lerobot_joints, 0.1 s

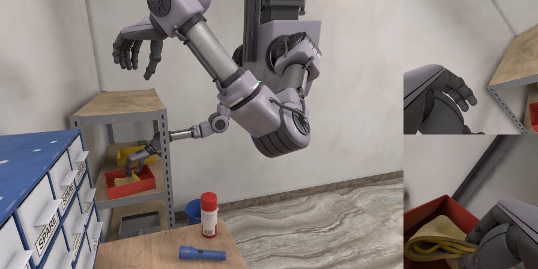R joints 19 -2 66 33 -31 -41, 636 -187 952, 36 14 -92, 87 32 38, 5, tips 15 34 126, 21 54 126, 5 54 126, -11 48 122, -28 48 109. L joints 44 48 104 -94 83 163, 499 260 1475, 30 -30 -91, -64 64 -43, 41, tips 15 -19 124, 23 -75 125, 5 -75 125, -13 -74 122, -34 -75 109. Torso joints 680. Base. Camera 441 872 1492, -15 -94 -31, -99 17 -2
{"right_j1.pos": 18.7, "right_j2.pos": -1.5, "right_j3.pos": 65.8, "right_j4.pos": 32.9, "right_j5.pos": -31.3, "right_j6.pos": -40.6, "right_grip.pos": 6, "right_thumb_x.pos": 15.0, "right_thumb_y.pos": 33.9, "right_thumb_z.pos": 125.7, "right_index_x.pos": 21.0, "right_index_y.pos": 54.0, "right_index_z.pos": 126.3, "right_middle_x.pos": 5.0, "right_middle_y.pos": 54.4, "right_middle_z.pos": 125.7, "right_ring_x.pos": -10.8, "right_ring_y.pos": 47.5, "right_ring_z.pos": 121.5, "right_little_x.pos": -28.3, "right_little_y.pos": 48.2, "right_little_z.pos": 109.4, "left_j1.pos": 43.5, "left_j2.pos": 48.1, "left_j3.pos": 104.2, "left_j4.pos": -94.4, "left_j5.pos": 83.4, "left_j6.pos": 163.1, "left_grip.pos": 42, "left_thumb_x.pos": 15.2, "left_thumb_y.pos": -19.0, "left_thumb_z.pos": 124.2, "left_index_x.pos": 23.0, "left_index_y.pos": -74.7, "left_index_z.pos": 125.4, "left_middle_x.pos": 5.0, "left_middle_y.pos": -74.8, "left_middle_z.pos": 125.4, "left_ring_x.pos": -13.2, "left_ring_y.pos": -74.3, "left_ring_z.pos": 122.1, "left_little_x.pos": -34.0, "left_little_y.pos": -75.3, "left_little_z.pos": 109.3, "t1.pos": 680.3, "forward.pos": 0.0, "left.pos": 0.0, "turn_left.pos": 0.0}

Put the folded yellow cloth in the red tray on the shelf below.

{"right_j1.pos": 18.3, "right_j2.pos": -1.3, "right_j3.pos": 65.9, "right_j4.pos": 31.1, "right_j5.pos": -32.6, "right_j6.pos": -39.0, "right_grip.pos": 0, "right_thumb_x.pos": 18.0, "right_thumb_y.pos": 61.2, "right_thumb_z.pos": 115.5, "right_index_x.pos": 20.2, "right_index_y.pos": 39.8, "right_index_z.pos": 120.5, "right_middle_x.pos": 5.0, "right_middle_y.pos": 46.5, "right_middle_z.pos": 122.6, "right_ring_x.pos": -10.3, "right_ring_y.pos": 47.4, "right_ring_z.pos": 121.3, "right_little_x.pos": -28.3, "right_little_y.pos": 48.2, "right_little_z.pos": 109.4, "left_j1.pos": 43.6, "left_j2.pos": 48.1, "left_j3.pos": 104.1, "left_j4.pos": -94.4, "left_j5.pos": 83.4, "left_j6.pos": 163.1, "left_grip.pos": 43, "left_thumb_x.pos": 15.2, "left_thumb_y.pos": -19.1, "left_thumb_z.pos": 124.2, "left_index_x.pos": 23.4, "left_index_y.pos": -75.1, "left_index_z.pos": 125.3, "left_middle_x.pos": 5.0, "left_middle_y.pos": -74.2, "left_middle_z.pos": 125.7, "left_ring_x.pos": -13.5, "left_ring_y.pos": -74.5, "left_ring_z.pos": 122.1, "left_little_x.pos": -34.1, "left_little_y.pos": -75.3, "left_little_z.pos": 109.2, "t1.pos": 680.3, "forward.pos": -0.3, "left.pos": 0.0, "turn_left.pos": 0.0}
